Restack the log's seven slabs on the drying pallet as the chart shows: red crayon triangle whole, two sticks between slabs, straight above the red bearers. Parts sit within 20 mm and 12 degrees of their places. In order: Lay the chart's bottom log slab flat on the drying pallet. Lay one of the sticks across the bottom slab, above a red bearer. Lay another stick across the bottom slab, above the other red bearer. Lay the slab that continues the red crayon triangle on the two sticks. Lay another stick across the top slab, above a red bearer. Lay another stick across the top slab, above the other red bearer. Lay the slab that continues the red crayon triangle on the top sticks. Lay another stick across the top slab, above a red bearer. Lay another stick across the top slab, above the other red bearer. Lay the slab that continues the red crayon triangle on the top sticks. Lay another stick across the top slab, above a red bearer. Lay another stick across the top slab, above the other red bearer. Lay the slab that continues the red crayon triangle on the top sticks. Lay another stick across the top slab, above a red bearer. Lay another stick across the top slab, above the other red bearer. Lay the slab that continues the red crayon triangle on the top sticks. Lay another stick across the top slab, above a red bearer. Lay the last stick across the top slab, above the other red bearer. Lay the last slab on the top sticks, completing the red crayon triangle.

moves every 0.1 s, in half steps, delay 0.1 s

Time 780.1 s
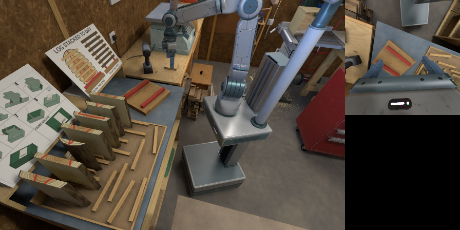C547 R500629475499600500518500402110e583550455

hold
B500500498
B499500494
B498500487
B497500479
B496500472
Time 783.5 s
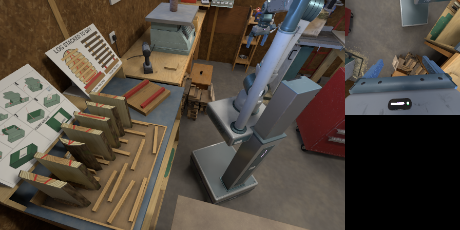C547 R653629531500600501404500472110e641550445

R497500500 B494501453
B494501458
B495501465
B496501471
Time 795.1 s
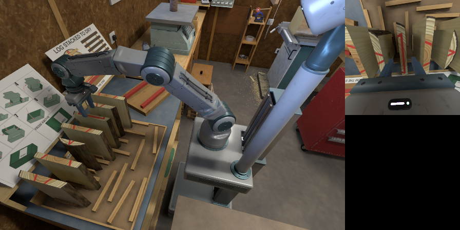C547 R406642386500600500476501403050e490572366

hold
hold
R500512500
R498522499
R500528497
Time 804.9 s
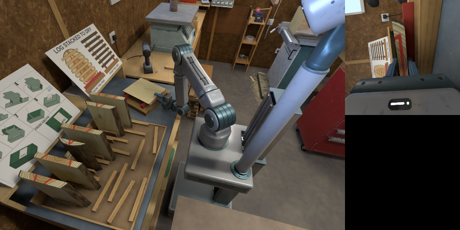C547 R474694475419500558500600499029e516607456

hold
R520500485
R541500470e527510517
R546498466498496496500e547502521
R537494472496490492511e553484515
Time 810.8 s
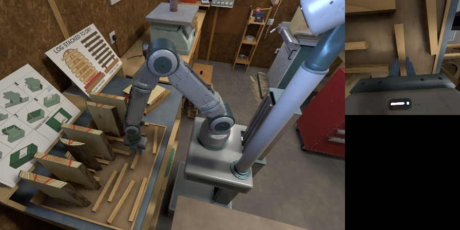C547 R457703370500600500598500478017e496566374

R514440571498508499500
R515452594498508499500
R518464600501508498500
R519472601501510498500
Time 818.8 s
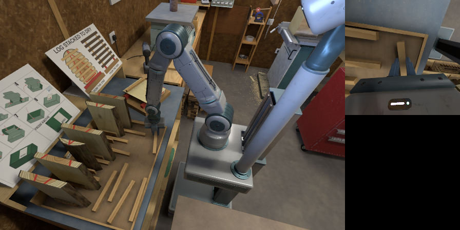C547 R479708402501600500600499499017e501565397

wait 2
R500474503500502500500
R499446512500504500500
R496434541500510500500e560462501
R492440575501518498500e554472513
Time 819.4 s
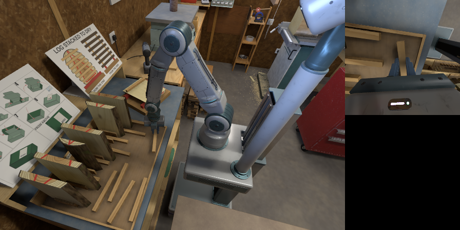C547 R479701404500600500600500497017e510559397

R488450597501524498500e542484527
R490458605501524498500e530494531
R490464608500522500500e519500533
R491470611502522501500e512506535
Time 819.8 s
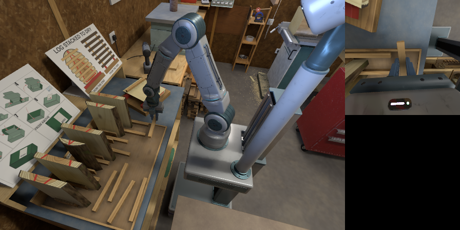C547 R477690424501600500598499481017e517557403

R492472612502522501500
R492474612503522500500
R492476612500522500500
R491482614500522500500
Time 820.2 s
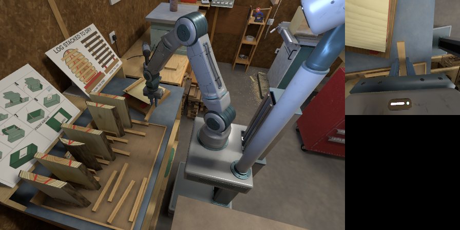C547 R475684448501600501594499465017e518560412

R493488615502522501500
R492494612502520501500
R494502603500520503500
R495512591500518503500
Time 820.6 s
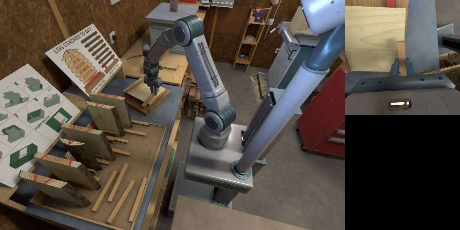C547 R474682472501600500587499451017e516567423

R496520565500514500500
R495522538500510500500
R497516518
hold
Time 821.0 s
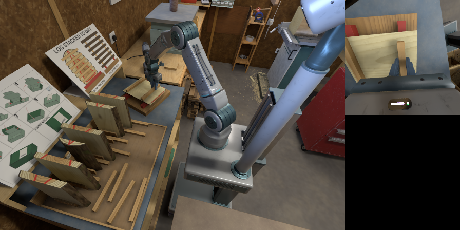C547 R473686485500600500582500443017e514573429

hold
hold
hold
hold
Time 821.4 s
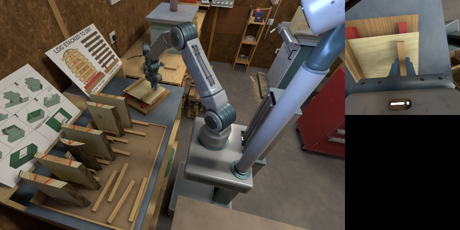C547 R473686485500600500582500443017e514573429

R498502496505502496500
R497504493510502492500
R499506494509500494500
R500508497
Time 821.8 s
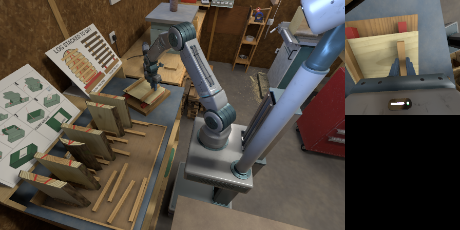C547 R473687484504600505581500442017e511573427

R502510501501500498500
R502510501501500498517
R500506500501500498500
hold
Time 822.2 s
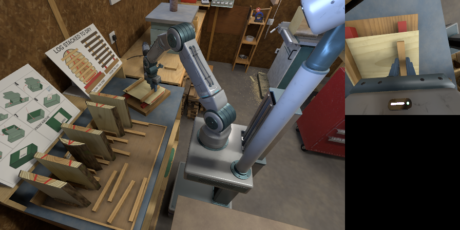C547 R473689484504600505581500442034e511573427

hold
R500496500
R500472500
R499446494500502500516
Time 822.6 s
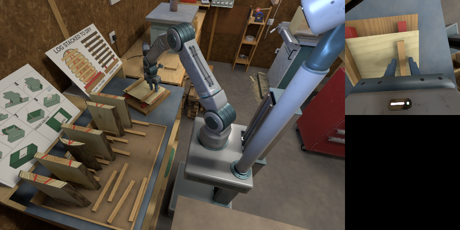C547 R473687484504600505581500442034e511572426

R491430467502512504500
R484428435502520504500
R476436412501524506500
R474448401501524506500
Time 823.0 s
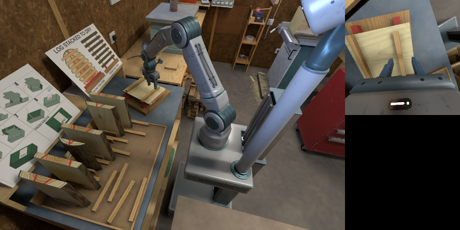C547 R469672472501600506574503432050e516563414

R474456398501524506500
R475458397501524506500
R473460396500522507500
R473462396500522507500
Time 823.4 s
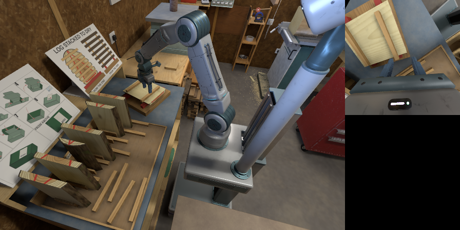C547 R464663450498600507560507421050e521554400

R473462396499522504500
R473462396499522504500
R472462397500522507500
R472464397500522507500
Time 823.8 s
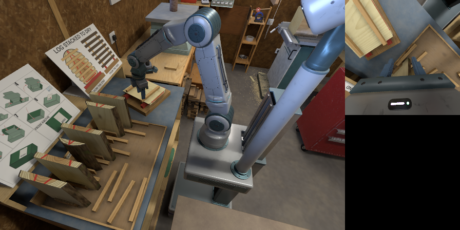C547 R458655428494599508546510412050e527550388

R467464397498522506500
R465466397498520506500
R461470399498520506500
R455472400498520506500
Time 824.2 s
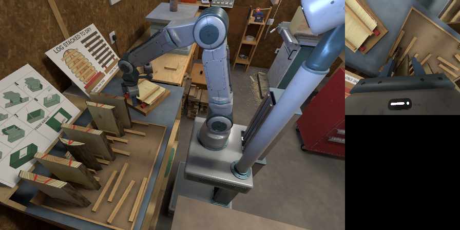C547 R450648406491599509531511406050e531548381

R447474402498520506500
R443480404498520506500
R439484406498520506500
R436486406498520506500
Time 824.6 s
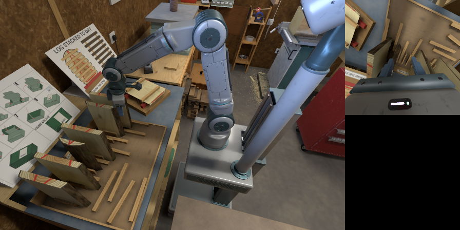C547 R438643385488599509516511402050e526549377

R433488407498520506500e452518467
R432492409495518507500e449522464
R429494409495518507500
R428496411494518505500
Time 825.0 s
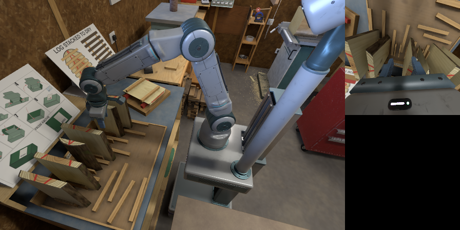C547 R424641365485598509502510400050e515554370

R427498410494518505500
R428500411494518505500
R427502412495518507500
R427504412495516507500
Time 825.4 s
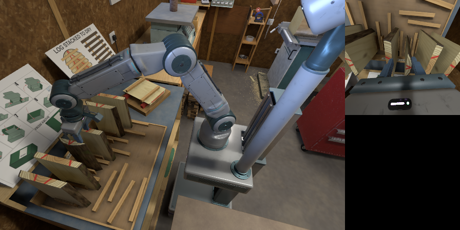C547 R408641346482598508488505401050e502563361

R431504417494516505500
R440504426494514505500
R456504445494510505500
R470504462495508504500
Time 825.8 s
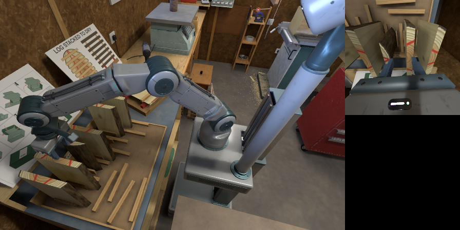C547 R395642330480598506478501402050e491575353

R485500482
hold
hold
hold
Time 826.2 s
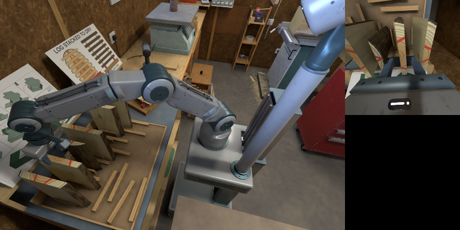C547 R393642328479598505476500403050e489577352

R516500523501494498500
R534498546502488497490
R554494569502484494500
R565494582501482491500
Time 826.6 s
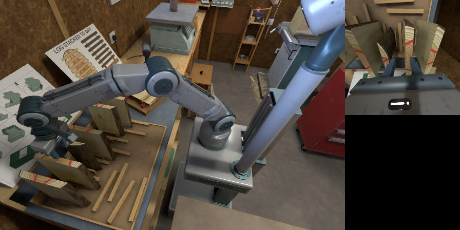C547 R400641336481598505483501401040e495570357

R570498588501480491500
R572498589502478494500
R573498588502478494500
R571498587503480492500
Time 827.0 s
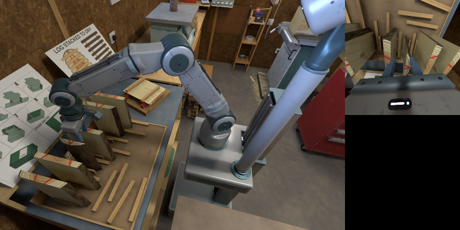C547 R415641355485599503499503400040e507559368

R571500587503480492500
R571502587502480494500
R570504588502480494500
R569506590502480494500
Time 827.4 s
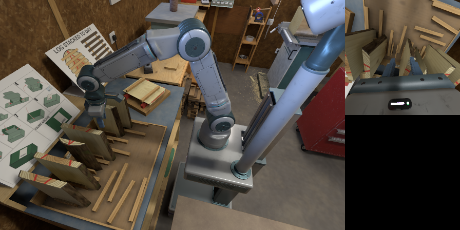C547 R430642374489599503514504401040e519552375

R566508590502480494500
R566512590502480494500
R562518592502478494500
R556524595502478494500
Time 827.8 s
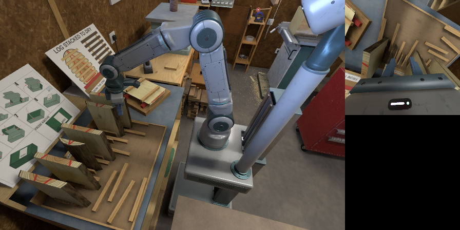C547 R444644393492600503529505405040e528549380

R547530597502478494500
R542534598500478493500
R534538597499478494500
R528540600501480496500
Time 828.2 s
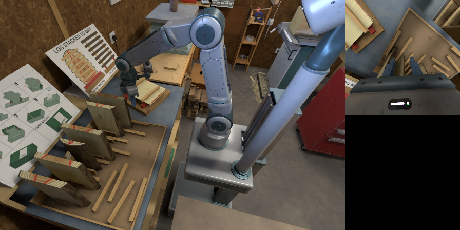C547 R453651414496600502545503411040e527549386

R526542602502478497500
R522542601500478497500
R520544600500478497500
R520544600500478497500
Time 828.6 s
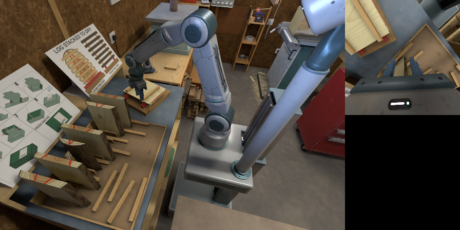C547 R458661436499600501559502419040e521553396

R520544600501478498500
R520544600500478500500
R520544600498478499500
R520544600498478499500
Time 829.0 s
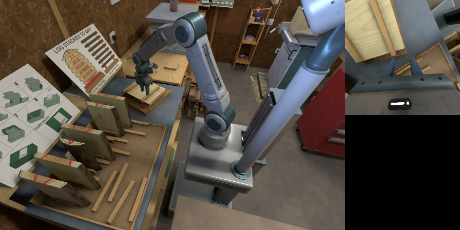C547 R463670457500600500571500430040e516560409

R519540591500478500500
R518536579500482500500
R515526559500486500500
R509518540500490500500
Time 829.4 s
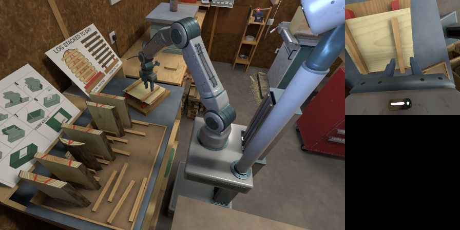C547 R467678474501600499580499440040e514567421

R503508519
hold
R500500500
hold
R500502500
